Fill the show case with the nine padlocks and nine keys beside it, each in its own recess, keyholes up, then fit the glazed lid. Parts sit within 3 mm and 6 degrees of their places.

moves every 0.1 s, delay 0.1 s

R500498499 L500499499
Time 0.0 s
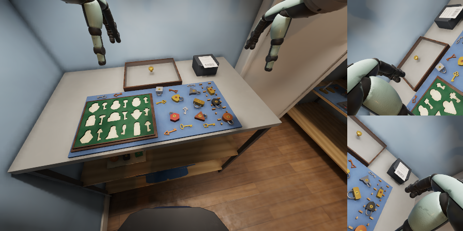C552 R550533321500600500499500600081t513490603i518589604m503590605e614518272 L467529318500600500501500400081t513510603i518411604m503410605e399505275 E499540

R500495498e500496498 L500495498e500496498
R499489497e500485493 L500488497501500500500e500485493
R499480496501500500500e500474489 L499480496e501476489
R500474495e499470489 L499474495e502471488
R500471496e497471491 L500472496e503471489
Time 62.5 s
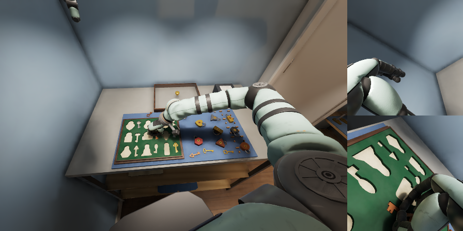C549 R483635334500600500400500501000t514530591i516543592m506538554e573563326 L453511329482598507546515413081t513510603i518411604m503410605e425479247 E478545

Rt501503498i500498499
R500499498t500501500i500499500
Rt500499500i500501500
Rt500498500i500502500
Rt500497500i500503500
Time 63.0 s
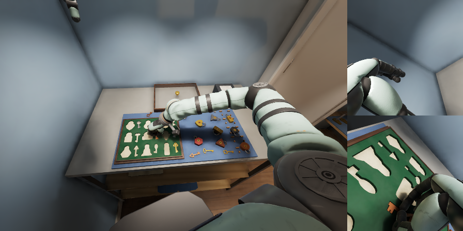C549 R483635334500600500400500500000t514530591i516543592m506538554e573563326 L452511329482598507546515413081t513510603i518411604m503410605e425479247 E478545

Rt500496500i500504500
Rt500493500i499509500m500500502
Ri498510500m500499504
Rt500495500i498508500m500500505
Rt500499500m499499506
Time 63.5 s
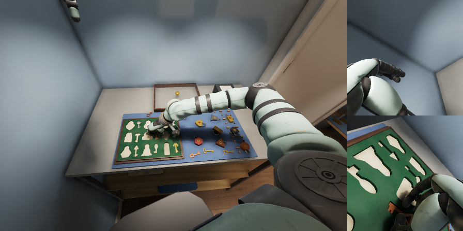C549 R483635334500600500400500500008t514524590i516552591m506537556e573563326 L453511329482598507546515413081t513510603i518411604m503410605e425479247 E478545

Ri499500500
Rt500504499i500496499m500500501
Ri501495499m500500497
hold
Rt500502500m500500497
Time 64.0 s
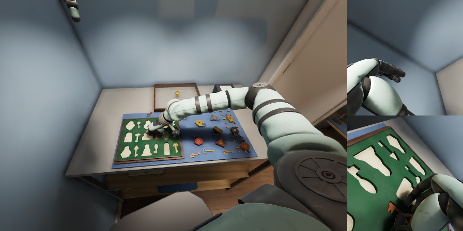C549 R483635334500600500400500500007t514525590i515552590m505536560e573563326 L452511329482598507546515413081t513510603i518411604m503410605e425479247 E478545

Rt500501501i499502501m500500503
Rt500499500i499500501
Rt500499500i499502501
Rt500500501i500501501
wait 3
R499492499t500495500i499507500
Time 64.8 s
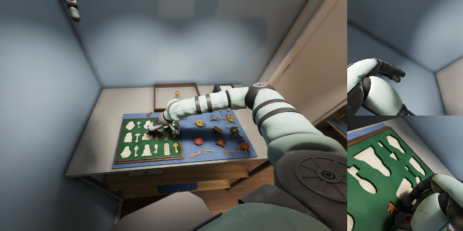C549 R483635334500600500400500501006t514526591i515552591m505536562e573563326 L452511329482598507546515413081t513510603i518411604m503410605e425479247 E478545

R500483499501499500500t500493500i499508500
R502473497501497500500t500495500i499505500
R506467495500493500500i500501500
R514473491499483500500i500499500
R522484487500475500500
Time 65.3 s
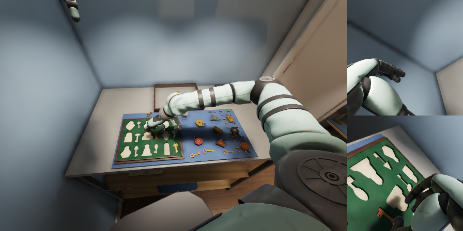C549 R484624333500600501400500495015t514520591i514559592m505536562e576557327 L453511329482598507546514413081t513510603i518411604m503410605e425479247 E478545

R526492485500470500500
R527497485499468500500
R527499485499468499500
R527499485499469499500
R527499485499469499500
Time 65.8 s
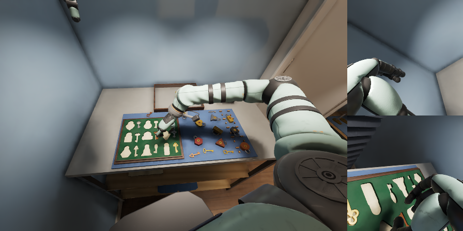C549 R496620327500600501414500449015t514520591i514558592m505536562e583556324 L452511329482598507546515413081t513510603i518411604m503410605e424479247 E478545

R527499484499468499500
R527499484500468499500
R527499485500468499500
R527499485499468499500e500495501
R527499484499468499500e500495501
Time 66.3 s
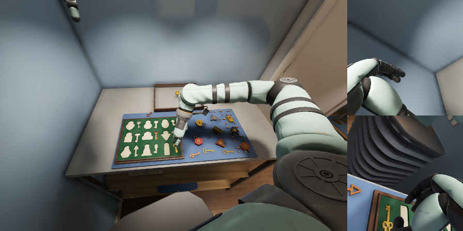C549 R511620319500600501457501410015t514520591i514558592m505536562e586557323 L452511329482598507546515413081t513510603i518411604m503410605e425479247 E478545

R526500485500469499500e499496501
R525502486500471499500
R521507488500475499500
R516512490500481499500
R510514493500488499500
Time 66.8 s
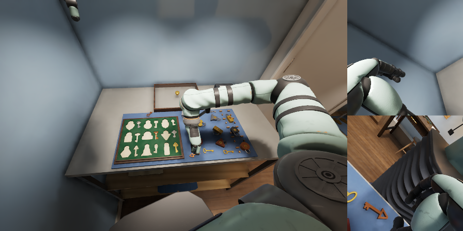C549 R526622311499600501516501401015t514520591i514558592m505536562e587555322 L453511329482598507546515413081t513510603i518411604m503410605e425479247 E478545

R505513496500494499500
R501507498
hold
R499499498500500500500
hold
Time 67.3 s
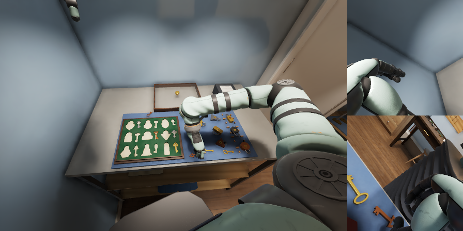C549 R529627309500600500527500404015t514520591i514558592m505536562e586558322 L453511329482598507546514413081t513510603i518411604m503410605e425479247 E478545

R500498499
hold
R499502499t500505499i500495500
R499509499
R499514499i501495500
R499516499i501495500
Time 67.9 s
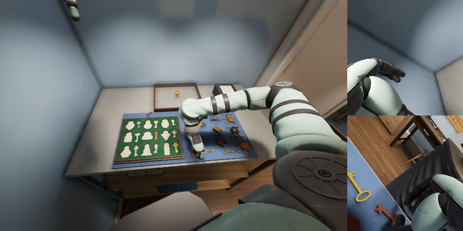C549 R529630309500600500527500404009t514524590i515554592m505536562e586560322 L453511329482598507546515413081t513510603i518411604m503410605e425479247 E478545

R499514499t501502500i501495500
R499511499t500502500i500495500
R500506499t500503500i500495500
R500502499t500503500i500495500
Rt500503500i501495499
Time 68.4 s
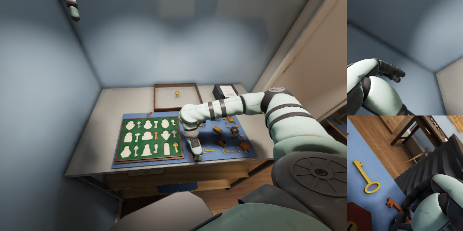C549 R529637309500600500527500404003t515527590i515548592m505536562e585565322 L453511329482598507546514413081t513510603i518411604m503410605e425479247 E478545

Rt500503500i501496499
Rt500504500i500501500
Rt500499500i499500500
Rt500501499i500497499
Rt501502498i501495498m500500497
Ri501496498
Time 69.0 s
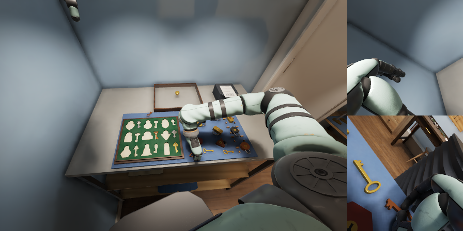C549 R529637309500600500527500404000t515530590i516544592m505536562e585565322 L453511329482598507546514413081t513510603i518411604m503410605e425479247 E478545

Rt501504499i501496498m500500497
R500494498t500504499m500500497
R500487498
R499477499500501500500t500504498m500500497
R498468499
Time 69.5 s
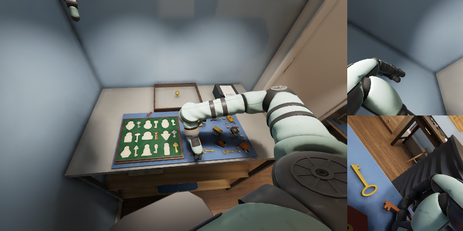C549 R529634309500600500527500404000t515530590i516543592m505536557e585563322 L453511329482598507546514413081t513510603i518411604m503410605e425479247 E478545

R490467499500507500500
R479473500500516500500m500501499
R472482501499522500500
R468491501499525500500
R467496501500526500500
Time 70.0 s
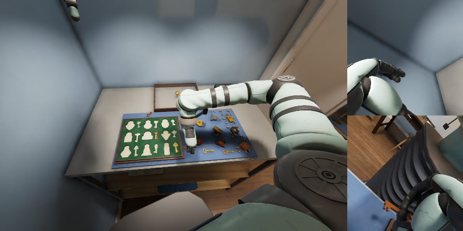C549 R519620310500600500501500400000t515530590i516543592m505537555e585556323 L452511329482598507546515413081t513510603i518411604m503410605e425479247 E478545

R467499501500526500500
R467499500500526501500
R467499500501526501500
R467499500501526501500
R467499501500527501500
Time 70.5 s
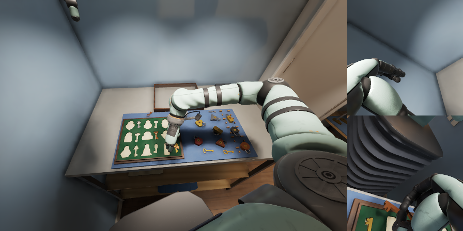C549 R501620311501600500454501411000t515530590i516543592m505537555e579558325 L453511329482598507546515413081t513510603i518411604m503410605e425479247 E478545

R466499501500527501500e488501504
R466499500501526501500
R467499500501526501500
R467499501501527501500
R467499501501527501500
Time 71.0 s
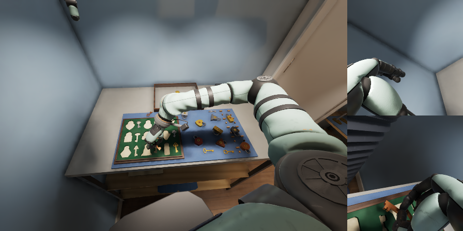C549 R485620312501600500420501440000t515530590i516543592m505537555e572558327 L453510329482598507546514413081t513510603i518411604m503410605e425479247 E478545

R467499500501526501500
R467500500501526501500
R468504500501526501500
R473510500501521501500
R481517499501515501500
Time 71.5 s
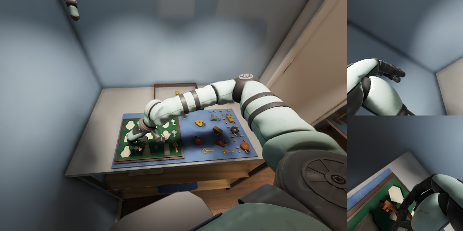C549 R466622313501600500401501490000t515530590i516543592m505537555e560559330 L453510329482598507546515413081t513510603i518411604m503410605e425479247 E478545

R489520499501509501500
R496517499501504501500
R500511499
R501504499500500500500
hold
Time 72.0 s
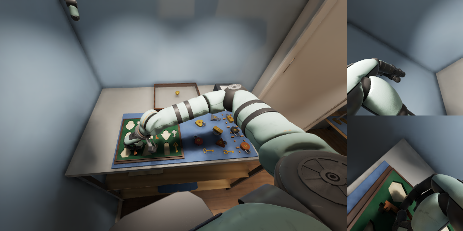C549 R462630313500600500400500501000t515530590i516543592m505537555e555567328 L453510329482598507546515413081t513510603i518411604m503410605e425479247 E478545

R500499499
hold
hold
hold
R501499499
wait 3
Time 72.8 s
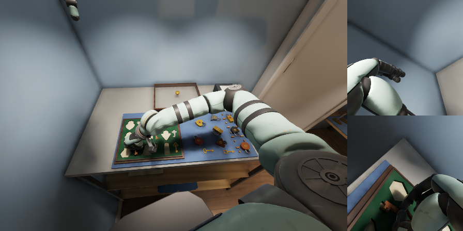C549 R462630313500600500400500501000t514530590i516543592m505537555e555567328 L453510329482598507546514413081t513510603i518411604m503410605e425479247 E478545

R498500499
R497502499500501500500
R498505499
R500506498
R500505498
R500504499
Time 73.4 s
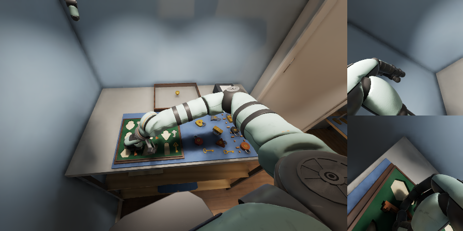C549 R461633313500600500400500502000t514530590i516543592m505537555e554569327 L453510329482598507546514413081t513510603i518411604m503410605e425479247 E478545

R500502499
R500500499
hold
hold
Rt501502499i500498499
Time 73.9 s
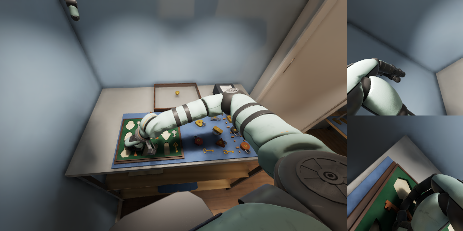C549 R461634313500600500400500502000t514530590i516543592m505537555e554570327 L453510329482598507546515413081t513510603i518411604m503410605e425479247 E478545

Rt500501500i500499500
Rt500499500i500501500
Rt500498500i500502500
Rt500497500i500503500
Rt500496500i500504501
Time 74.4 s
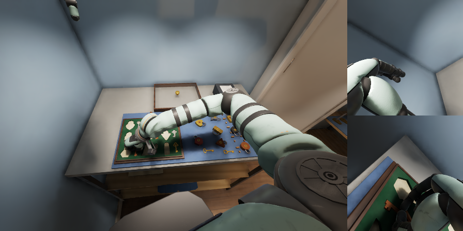C549 R461634313500600500400500502000t515529591i516543591m505537555e554570327 L453510329482598507546515413081t513510603i518411604m503410605e425479247 E478545

Rt500493501i499510500m500499503
Rt500495500i499511500m500500505
Ri498509500m500500505
Ri499502500m500500504
Rt500501500i499500500m500500503
